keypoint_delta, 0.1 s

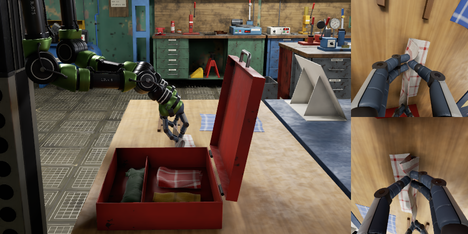R 9 472 1438, 22 97 3, -97 22 -10, 0, tips 0 -6 147, 12 9 147, -12 8 147. L -11 474 1627, 22 97 2, 97 -22 10, 0, tips 0 5 145, 12 -8 146, -12 -8 146. Base. Camera 545, 0 27 96, 100 0 0

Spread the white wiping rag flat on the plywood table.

R477517498510496500510498500t500520490i500485493m500485493 L478517498510496501510498501t500484491i500511495m500512495 B500500500
